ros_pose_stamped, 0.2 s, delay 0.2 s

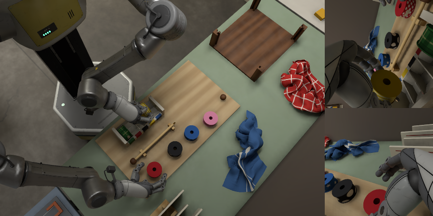R 737 -100 71, -19 74 -64, 97 25 -1, 78, tips 11 4 134, 26 98 136, 7 98 136, -11 43 71. L 548 27 119, 4 64 -76, -100 0 -5, 53, tips 13 -15 134, 26 -85 135, 6 -83 135, -11 -46 60. Base. Camera 849 -164 1093, -25 24 -94, 69 72 0
right_pose: {position: {x: 0.7365, y: -0.1000, z: 0.0709}, orientation: {x: -0.556, y: -0.715, z: -0.258, w: 0.336}}
right_gripper: {position: 0.0775}
right_thumb: {thumb_x: 0.0109, thumb_y: 0.0040, thumb_z: 0.1342}
right_index: {index_x: 0.0260, index_y: 0.0978, index_z: 0.1357}
right_middle: {middle_x: 0.0065, middle_y: 0.0977, middle_z: 0.1355}
right_ring: {ring_x: -0.0109, ring_y: 0.0433, ring_z: 0.0713}
left_pose: {position: {x: 0.5479, y: 0.0273, z: 0.1188}, orientation: {x: -0.669, y: 0.659, z: 0.225, w: 0.260}}
left_gripper: {position: 0.0532}
left_thumb: {thumb_x: 0.0127, thumb_y: -0.0146, thumb_z: 0.1337}
left_index: {index_x: 0.0262, index_y: -0.0846, index_z: 0.1353}
left_middle: {middle_x: 0.0062, middle_y: -0.0832, middle_z: 0.1353}
left_ring: {ring_x: -0.0107, ring_y: -0.0462, ring_z: 0.0601}
base: {forward: 0.0000, left: 0.0000, turn_left: 0.000}

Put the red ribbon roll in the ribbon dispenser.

right_pose: {position: {x: 0.7357, y: -0.0978, z: 0.0706}, orientation: {x: -0.556, y: -0.715, z: -0.257, w: 0.336}}
right_gripper: {position: 0.0777}
right_thumb: {thumb_x: 0.0111, thumb_y: 0.0041, thumb_z: 0.1342}
right_index: {index_x: 0.0260, index_y: 0.0979, index_z: 0.1357}
right_middle: {middle_x: 0.0070, middle_y: 0.0976, middle_z: 0.1355}
right_ring: {ring_x: -0.0109, ring_y: 0.0434, ring_z: 0.0705}
left_pose: {position: {x: 0.5479, y: 0.0285, z: 0.1179}, orientation: {x: -0.669, y: 0.659, z: 0.224, w: 0.260}}
left_gripper: {position: 0.0385}
left_thumb: {thumb_x: 0.0127, thumb_y: -0.0305, thumb_z: 0.1317}
left_index: {index_x: 0.0248, index_y: -0.0763, index_z: 0.1344}
left_middle: {middle_x: 0.0068, middle_y: -0.0761, middle_z: 0.1333}
left_ring: {ring_x: -0.0107, ring_y: -0.0454, ring_z: 0.0607}
